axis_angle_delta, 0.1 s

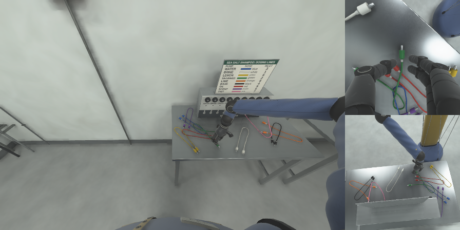R 701 -398 921, 0 -1 -100, -53 85 0, 28, tips 0 -26 176, 15 25 178, -15 25 178. Base. Camera 141 -9 1747, 73 -1 -68, -1 -100 0

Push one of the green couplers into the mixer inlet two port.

position: -0.1 -0.2 -2.1; rotation: 0.56 -0.66 -0.49 4.2; gripper: 2.8; thumb: 0.0 0.0 0.0; index: 0.0 0.0 0.0; middle: 0.0 0.0 0.0
base: 0.0 0.0 0.0
